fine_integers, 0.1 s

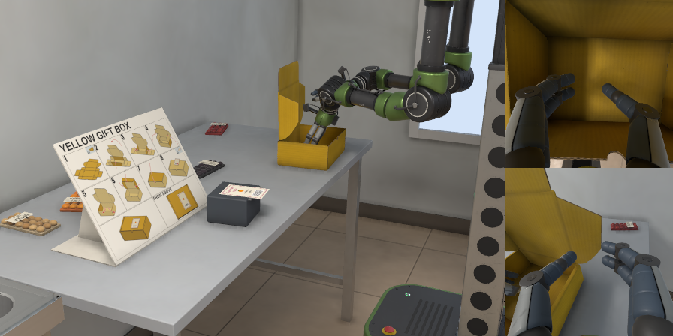R 554 -179 178, 85 46 -27, 47 -88 -1, 36, tips 0 -27 145, 12 26 146, -12 27 146. L 485 32 55, 38 5 -92, 5 -100 -3, 39, tips 0 28 145, 12 -28 146, -12 -28 146. Base. Camera -235 1911 632, 43 -85 -31, -89 -45 0
55411,-17949,17775,-22240,-5522,-16774,3623,0,-2691,14537,1151,2629,14632,-1152,2655,14604,48497,3238,5479,-30405,-692,-5977,3926,0,2832,14515,1152,-2799,14628,-1151,-2810,14615,0,0,0

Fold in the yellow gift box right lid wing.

58493,-17188,17488,-22027,-5621,-16949,3621,0,-2711,14497,1152,2670,14676,-1151,2622,14597,48837,2533,2062,-30119,-1551,-3901,3980,0,2857,14520,1151,-2810,14622,-1151,-2790,14645,2,0,0
